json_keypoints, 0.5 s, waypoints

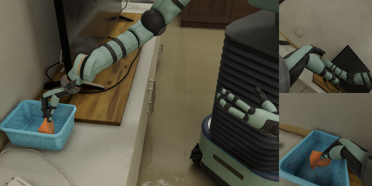R 746 -352 61, 41 29 -87, 58 -82 0, 0, tips 13 38 105, 13 48 106, 5 38 52. L 445 91 279, -32 -93 17, -94 29 -16, 81, tips 13 10 103, 18 -89 104, 3 -89 105. Camera 928 348 614, -51 -65 -56, -79 61 1
{"right": {"points": [696.9, -386.5, 165.3, 739.9, -344.0, 61.2, 751.5, -360.3, 61.2], "thumb": [13.0, 37.8, 105.1], "index": [13.4, 47.8, 106.5], "middle": [5.2, 37.8, 52.1]}, "left": {"points": [483.6, 202.4, 258.6, 397.8, 105.4, 271.4, 492.7, 75.8, 287.4], "thumb": [12.7, 10.3, 103.3], "index": [17.8, -89.0, 104.3], "middle": [3.4, -89.5, 105.3]}}

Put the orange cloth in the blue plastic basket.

{"right": {"points": [696.2, -385.3, 153.1, 739.4, -342.8, 49.0, 750.9, -359.2, 49.1], "thumb": [15.1, 58.8, 96.1], "index": [17.4, 26.9, 97.5], "middle": [5.2, 38.3, 51.9]}, "left": {"points": [483.6, 202.4, 258.4, 397.8, 105.5, 271.4, 492.6, 75.9, 287.3]}}
